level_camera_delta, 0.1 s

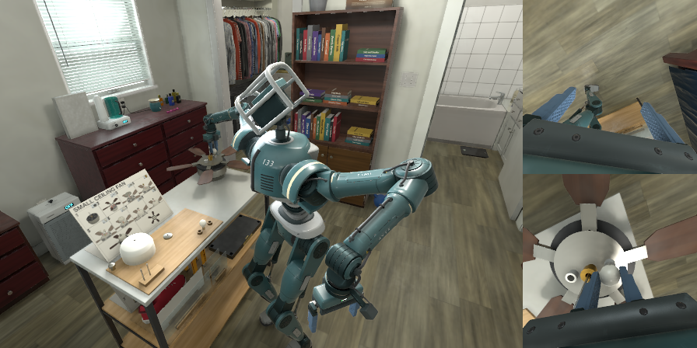R -339 733 1640, 1 100 1, 63 -1 78, 33. L 160 675 427, -1 100 0, -94 -1 -34, 110. Base. Camera 906, -2 49 87, 100 4 0

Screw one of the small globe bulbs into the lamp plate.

R499501499500546501497 L500500500 B500500500
